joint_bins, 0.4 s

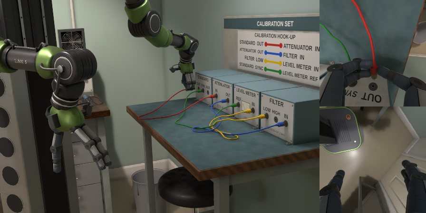R joints 5 -35 120 0 -112 0, 216 -231 928, 22 -2 -97, 97 -9 23, 126, tips 0 -75 146, 12 74 147, -12 74 147. L joints 78 24 54 -26 -58 -119, 174 766 898, 12 -9 -99, -60 79 -14, 6, tips 0 15 126, 12 -8 129, -12 -8 130. Torso joints 816. Base. Camera 707 -903 1257, -37 90 -24, 93 37 -5

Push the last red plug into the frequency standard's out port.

128 128 128 128 128 128 255 128 128 128 128 128 128 128 128 128 128 129 126 128 129 128 0 128 128 128 128 128 128 128 128 128 128 128 128 128
